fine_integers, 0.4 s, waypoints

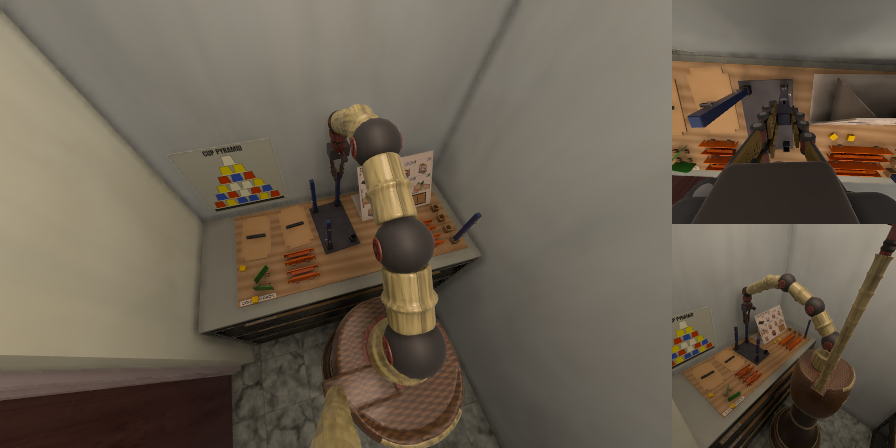R 791 -40 260, 0 1 -100, 9 -100 -1, 19. Base. Camera 49 173 1054, 51 -14 -85, -26 -96 0
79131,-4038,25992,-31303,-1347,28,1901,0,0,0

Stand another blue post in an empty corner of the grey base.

79133,-4042,25927,-31302,-1211,18,4218,91,74,-6
